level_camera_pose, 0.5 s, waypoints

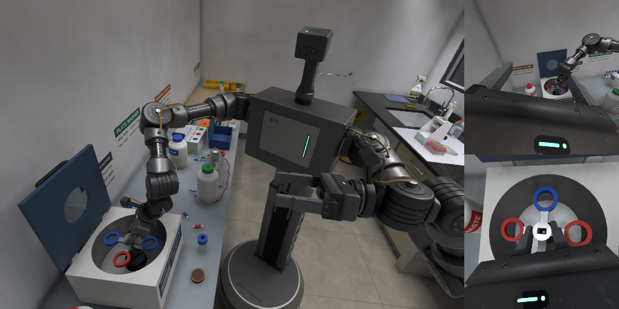R -314 733 535, -57 82 -9, -17 0 99, 35. L 116 296 339, -98 7 20, 21 32 92, 110. Base. Camera 940, 4 56 83, 100 -7 0
R422683384443582491483500599035 L529574335402507520521532592110 B500500500

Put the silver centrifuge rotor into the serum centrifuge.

R422691383443582491483500599000
